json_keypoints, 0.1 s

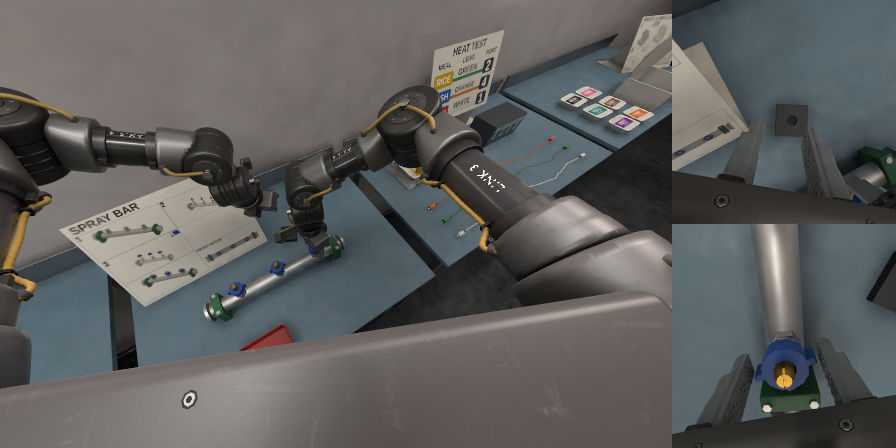R 449 14 101, 0 0 -100, 85 52 0, 58. L 558 138 197, 42 -10 -90, -24 -97 0, 34. Base. Head -8 57. Camera 120 -10 738, 54 -8 -84, -14 -99 0
{"right": {"points": [449.3, 14.1, 221.2, 416.0, -6.1, 101.2, 482.6, 34.3, 101.2]}, "left": {"points": [507.1, 150.2, 305.7, 551.0, 111.9, 197.3, 564.0, 164.4, 197.6]}, "base": [0.0, 0.0, 0.000], "head": [-0.140, 0.993]}

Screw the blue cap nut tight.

{"right": {"points": [449.3, 14.3, 220.5, 429.6, -19.1, 100.4, 469.8, 47.7, 100.6]}, "left": {"points": [507.0, 150.4, 305.5, 550.9, 112.2, 197.1, 563.9, 164.7, 197.3]}, "base": [0.2, 0.0, 0.000]}
